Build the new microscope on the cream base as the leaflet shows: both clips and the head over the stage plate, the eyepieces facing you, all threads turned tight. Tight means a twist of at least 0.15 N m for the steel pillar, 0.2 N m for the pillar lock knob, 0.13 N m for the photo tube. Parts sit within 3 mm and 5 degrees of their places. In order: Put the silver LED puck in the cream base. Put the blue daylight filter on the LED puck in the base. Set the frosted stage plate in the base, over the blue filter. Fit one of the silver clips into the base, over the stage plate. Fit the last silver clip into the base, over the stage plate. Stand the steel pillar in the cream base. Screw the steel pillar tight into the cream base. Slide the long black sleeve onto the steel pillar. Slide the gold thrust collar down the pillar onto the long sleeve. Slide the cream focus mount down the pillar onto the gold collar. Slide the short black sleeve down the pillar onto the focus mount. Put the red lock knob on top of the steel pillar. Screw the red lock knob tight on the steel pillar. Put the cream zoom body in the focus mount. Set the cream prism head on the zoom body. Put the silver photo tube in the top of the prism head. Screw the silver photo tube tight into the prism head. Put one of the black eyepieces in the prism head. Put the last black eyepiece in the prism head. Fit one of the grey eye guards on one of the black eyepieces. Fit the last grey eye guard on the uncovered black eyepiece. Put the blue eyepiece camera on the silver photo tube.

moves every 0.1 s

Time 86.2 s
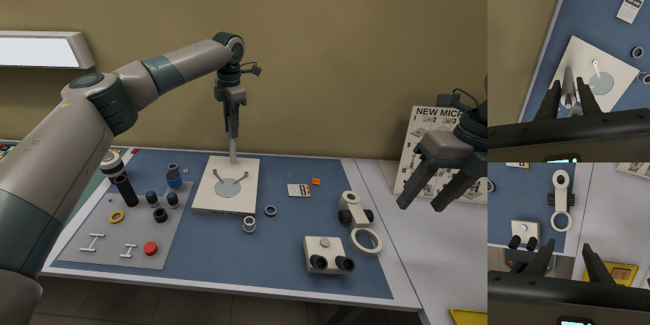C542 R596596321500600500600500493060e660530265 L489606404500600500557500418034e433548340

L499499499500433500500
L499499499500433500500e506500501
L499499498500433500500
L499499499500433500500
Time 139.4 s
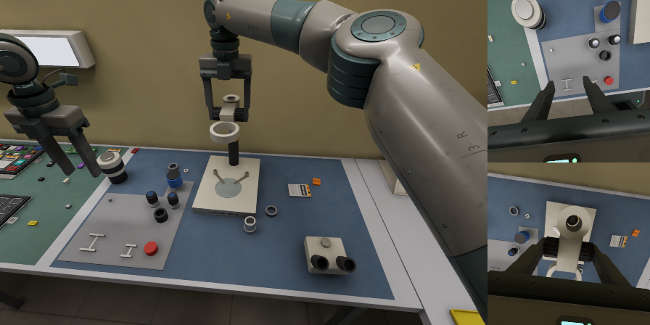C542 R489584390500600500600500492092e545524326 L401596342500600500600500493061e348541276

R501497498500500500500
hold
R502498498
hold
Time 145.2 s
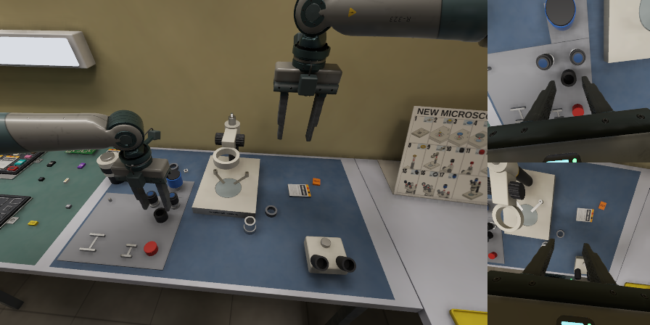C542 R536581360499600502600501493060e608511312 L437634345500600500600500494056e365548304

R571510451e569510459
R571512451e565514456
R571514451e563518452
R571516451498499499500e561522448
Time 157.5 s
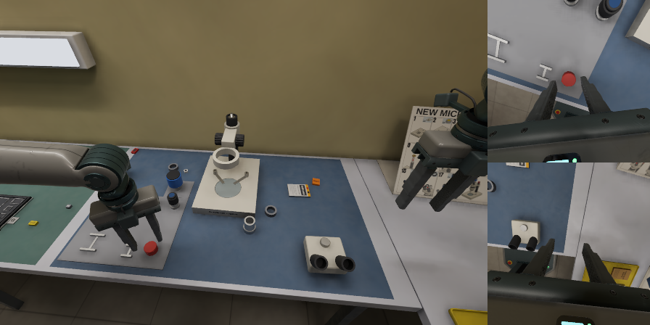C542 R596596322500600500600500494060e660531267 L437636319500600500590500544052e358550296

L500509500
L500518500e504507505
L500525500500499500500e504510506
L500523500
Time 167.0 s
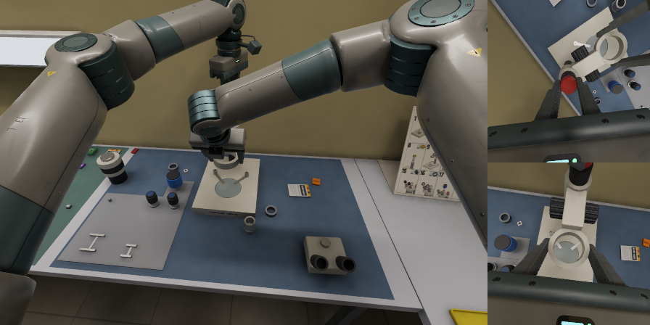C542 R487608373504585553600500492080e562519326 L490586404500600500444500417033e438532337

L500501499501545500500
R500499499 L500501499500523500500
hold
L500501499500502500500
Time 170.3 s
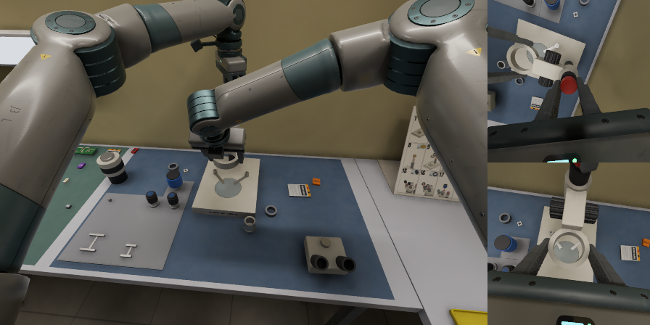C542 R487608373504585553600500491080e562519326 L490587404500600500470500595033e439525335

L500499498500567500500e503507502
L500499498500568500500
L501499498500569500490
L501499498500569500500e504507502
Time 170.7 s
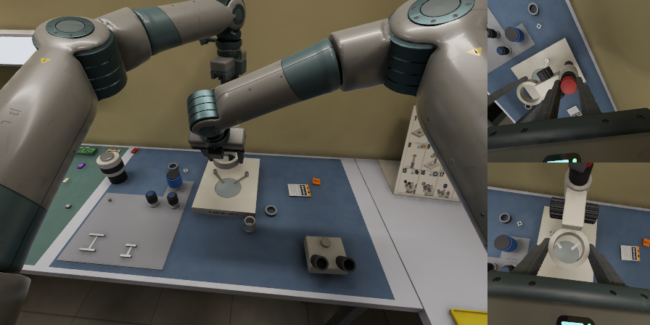C542 R487608373504585553600500491080e562519326 L490586404500600500549500587033e438527336

L500499498500569500500
L500499498500568500500
L500499498500568500500e505506503
L500499498500568500500
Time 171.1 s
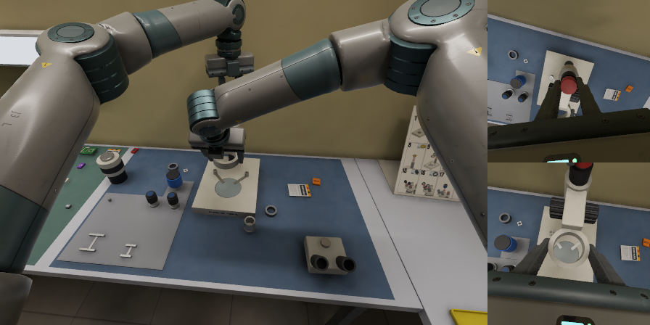C542 R487608373504585553600500491080e562519326 L490587404500600500597500522033e438529336

L500499498500569500500
L500499498500569500500e506505503
L500499498500569500500
L500499498500568500500
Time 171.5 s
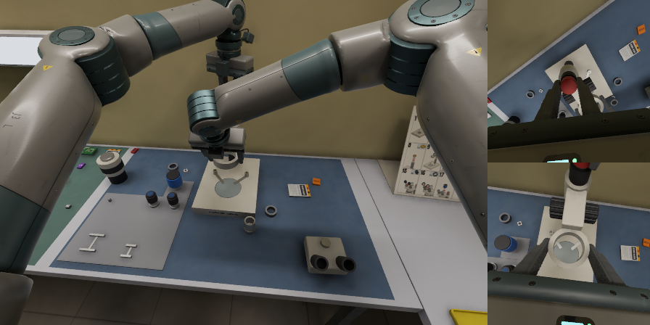C542 R487608373504585553600500491080e562519326 L490587404500600500582500443033e437530337

L500499498500568500500
L500499498500568501500e506505502
L500499498500569501500
L500499498500569500500
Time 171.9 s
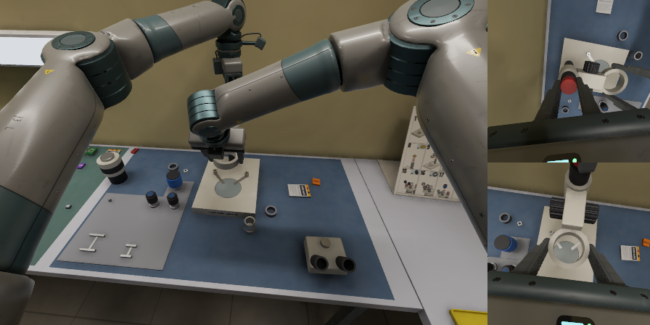C542 R487608373504585553600500491080e562519326 L490587404500600500513500401033e437532337

L500499498500569500500e504505501
L500499498500568500500
L500499499500565501500
L500499499500546500500
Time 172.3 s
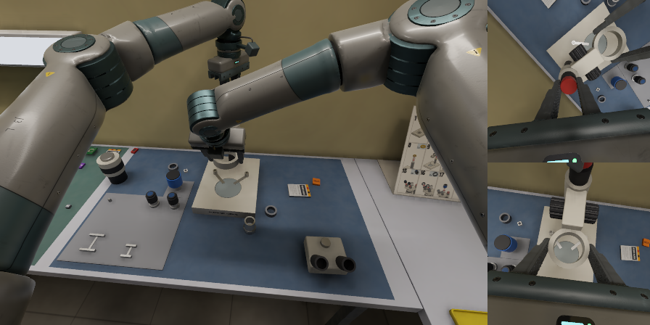C542 R487608373504585553600500491080e562519326 L490587404500600500436500423033e437533337

hold
hold
hold
hold
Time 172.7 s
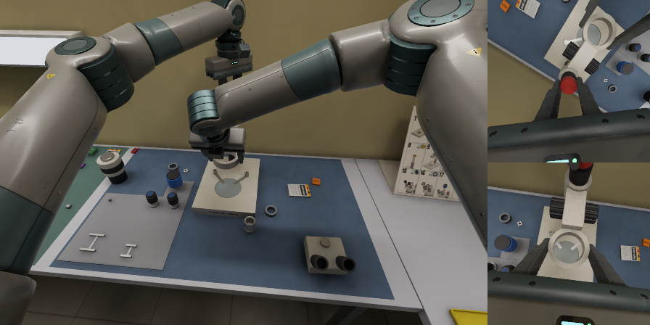C542 R487608373504585553600500491080e562519326 L490587404500600500422500438033e437533338

L500499499500477501510e506497499
L500499499500454500500
L500499499500437500500
L500499498500433500500e505499500
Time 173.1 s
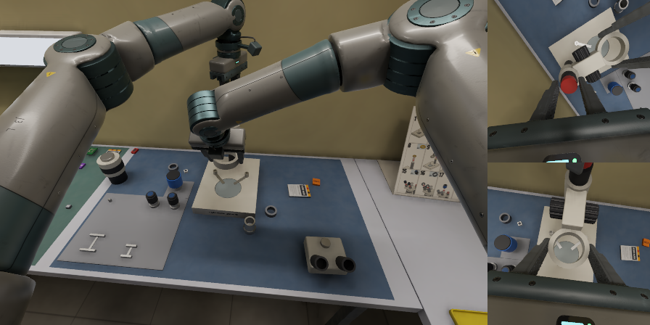C542 R487608373504585553600500491080e562519326 L490587404500600500464500407043e437533337

L500499498500432500500
L500499498500431500500
L500499498500431500500e505498500
L500499498500432500500
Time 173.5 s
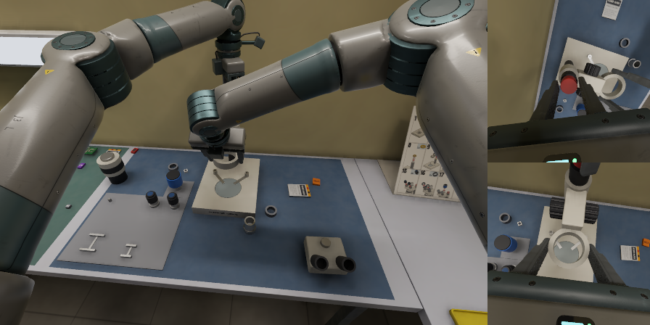C542 R487608373504585553600500491080e562519326 L490587404500600500545500411043e437531337

L501498498500432500500
L501499498500432500500e505498500
L501499498500431500500
L500499498500431500500
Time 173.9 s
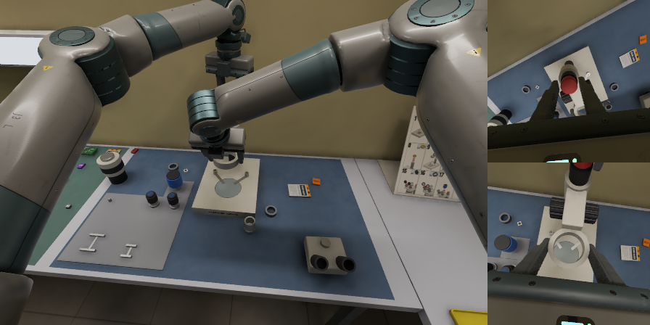C542 R487608373504585553600500491080e562519326 L490587404500600500596500473043e438530337

L500499498500432500500e505498500
L500499499500432500500
L501499499500432500500
L501499498500432500500e505497499
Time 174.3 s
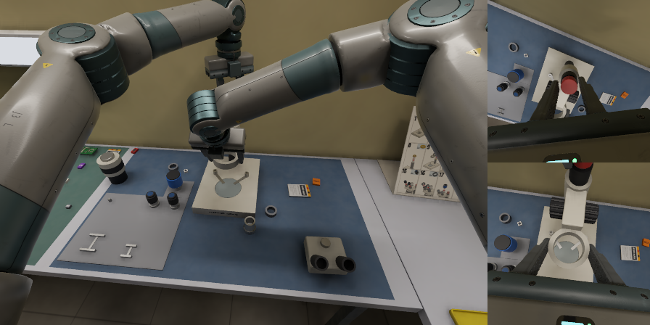C542 R487608373504585553600500491080e562519326 L490587404500600500585500553043e438529336

L501499498500432500500
L500498498500431500500
L501499498500431500500e505497499
L500499499501431500500
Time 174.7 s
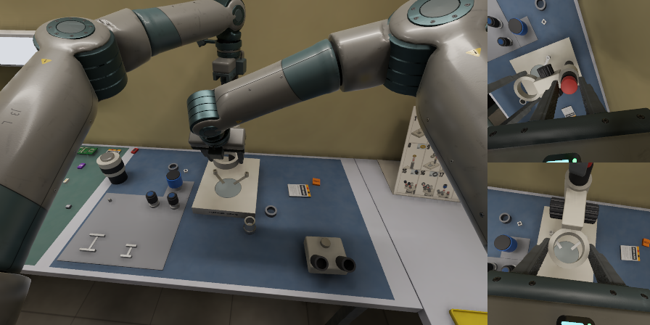C542 R487608373504585553600500491080e562519326 L490587404500600500518500598043e438527336

L501499499501432500500
L501499499500436500500e505498498
L500499499500455500500
L500499498500480500483
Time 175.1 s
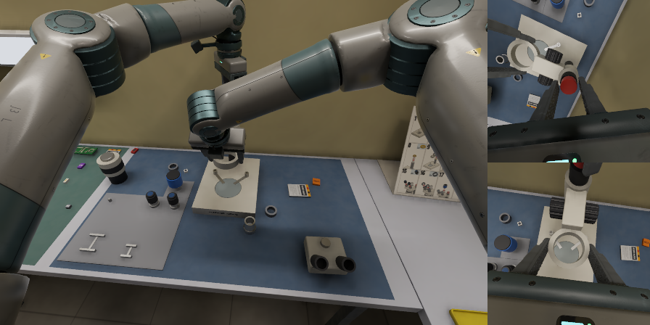C542 R487608373504585553600500491080e562519326 L490587404500600500452500588043e439525335

L500499498500516500500
L501499498500544500500
L501499498500562500500e503507502
L501499498500567500500
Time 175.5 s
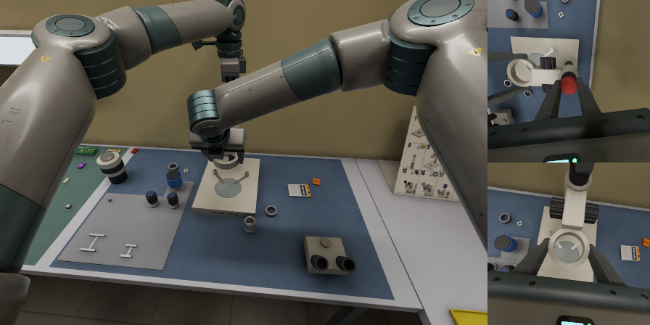C542 R487608373505585553600500491080e562519326 L490587404500600500500500600033e438526336

L501499498500568500491
L500499498500568500500e504508503
L500499498500569500500
L500499498500569500500
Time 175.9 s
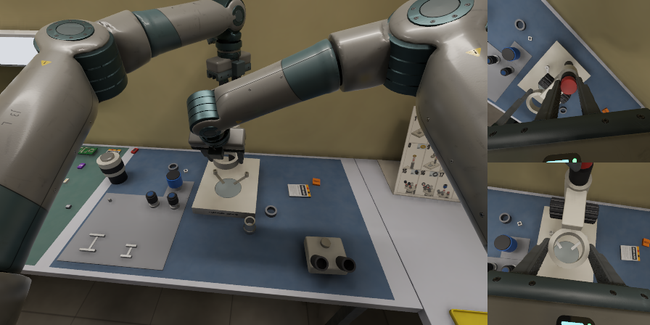C542 R487608373504585553600500491080e562519326 L490587404500600500574500567032e438528336

L500499498500569500500e505507503
L500499498500568500500
L500499498500568500500
L500499498500568500500e504506502
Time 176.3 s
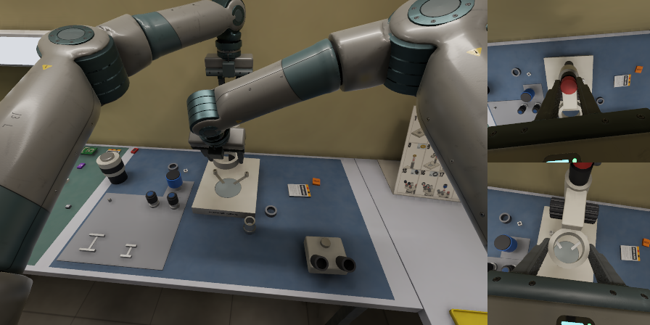C542 R487608373504585553600500491080e562519326 L490587404500600500600500491032e437529336

L500499498500569500500
L500499498500569500500
L500499498500569500500e505505502
L500499498500568501500
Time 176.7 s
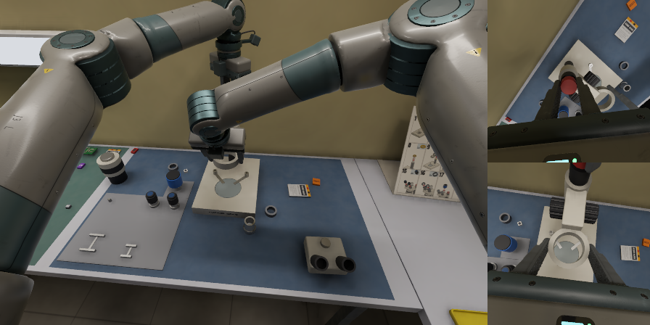C542 R487608373504585553600500491080e562519326 L490587404500600500560500420032e437531337

L500499498500568501500
L500499498500568501500
L500499498500568500500e504504501
L500499498500569500500
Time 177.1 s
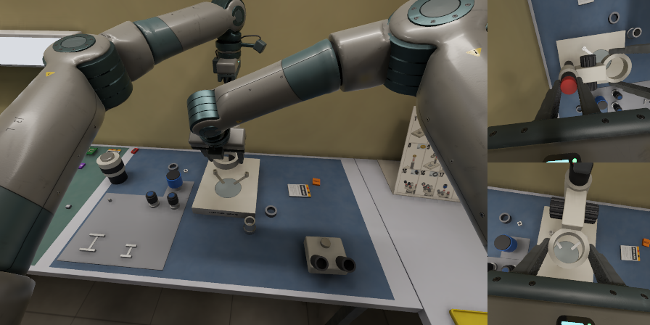C542 R487608373504585553600500491080e562519326 L490587404500600500482500402032e437532337

L500499498500569501500
L500499498500565501500
L500499498500545500500
L500499499500523500500
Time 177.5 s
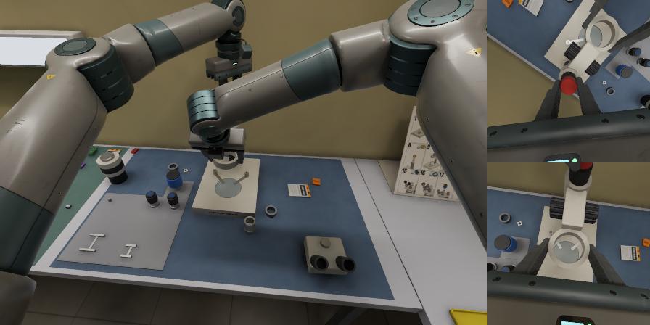C542 R487608373504585553600500491080e562519326 L490587404500600500424500435032e437534337

hold
hold
hold
L500499498500477500510e505496500
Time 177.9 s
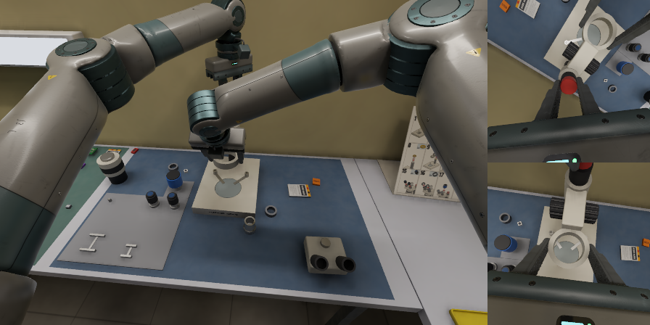C542 R487608373504585553600500491080e562519326 L490587404500600500422500437033e437534338

L500499498500454501500
L500498499500437501500
L500499498500433500500
L500499498500432500500e504499500
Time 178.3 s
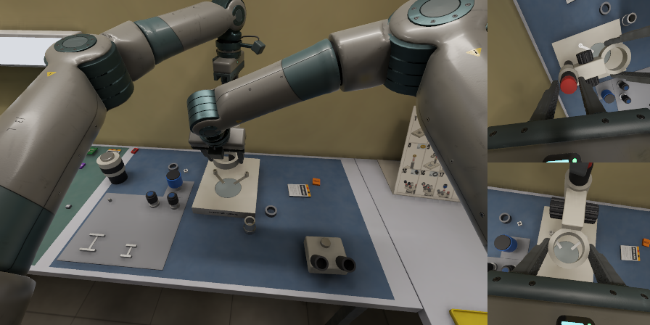C542 R487608373504585553600500491080e562519326 L490587404500600500484500401042e438532337

L500500498500432500500
L500499498500431500500
L501499499500431500500e506498500
L501498499500431500500
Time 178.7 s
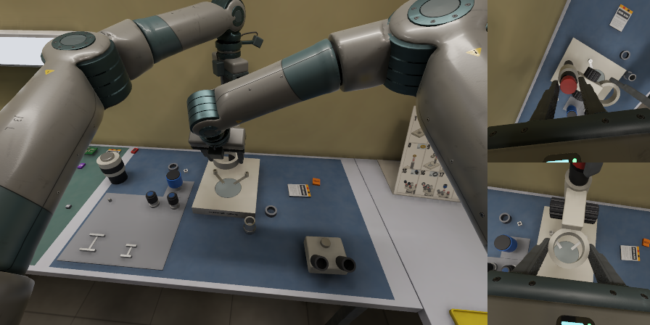C542 R487608373504585553600500491080e562519326 L490587404500600500562500422042e437532337

L501498499500432500500
L500498498500432500500e503497499
L500499498500432500500
L500499498500432500500
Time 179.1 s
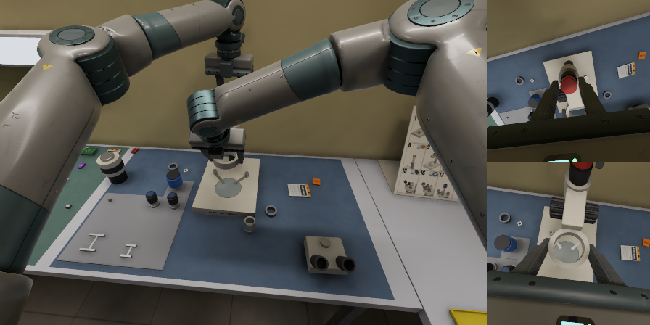C542 R487608373504585553600500491080e562519326 L490587404500600500600500493042e437530337

L501500498500432500500e505498500
L501499499500432500500
L500499499500431500500
L500498499500431500500e505497499
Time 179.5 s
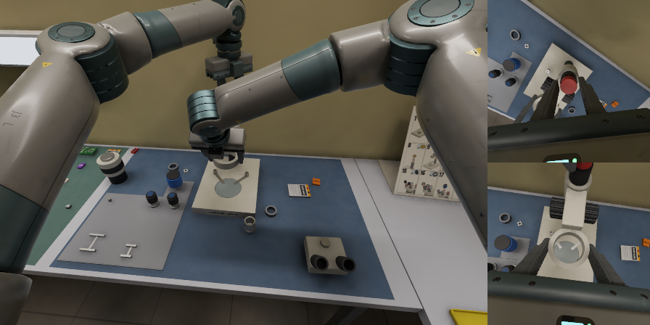C542 R487608373504585553600500491080e562519326 L490587404500600500572500569042e438528336

L500499498500432500500
L501499498500432500500
L501499498500432500500e505497499
L501499499500432500500
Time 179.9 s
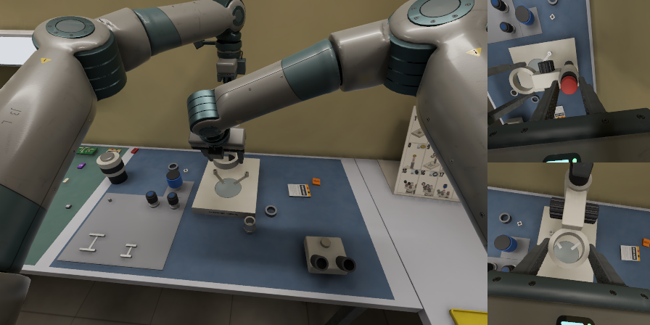C542 R487608373504585553600500491080e562519326 L490587404500600500498500600042e438527336

L500498499500435500500
L500499499500454500500
L500499498500480500483
L500499498501516500500e503502502
